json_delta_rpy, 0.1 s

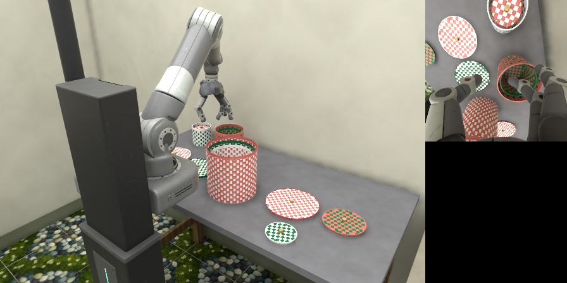R 616 254 202, -3 2 -100, 92 -40 -3, 55, tips 0 -42 175, 30 89 178, 0 36 178, -30 89 178. Base. Camera -487 -698 718, 69 60 -41, 64 -77 -3

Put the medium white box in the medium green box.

{"arm": {"position": {"x": 2.5, "y": 21.0, "z": -1.3}, "rotation": {"roll": -0.2, "pitch": -0.4, "yaw": 0.0}, "grip": 0.37}}
